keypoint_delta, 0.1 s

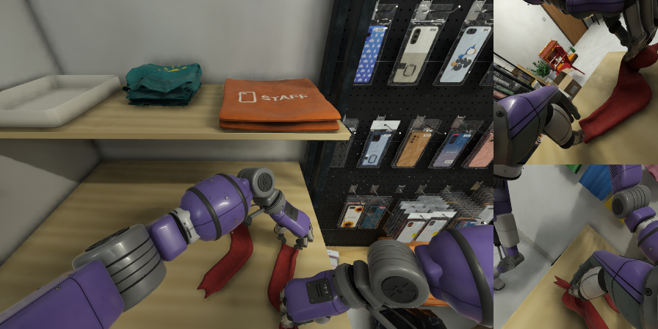R 99 500 165, -7 99 10, -100 -7 -4, 0, tips 18 46 124, 21 59 125, 5 45 125, -13 48 122. L 119 518 352, 3 99 14, -94 -2 33, 23, tips 16 -30 123, 21 -66 125, 4 -69 125, -12 -69 121. Base. Head 0 36. Camera 1365, 0 59 81, 100 0 0

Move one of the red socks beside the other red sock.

Rt501528485i498485494m500493495r500500500 L507515495494503491502502486t499505501i500498501m500500501r500500500 B500500500
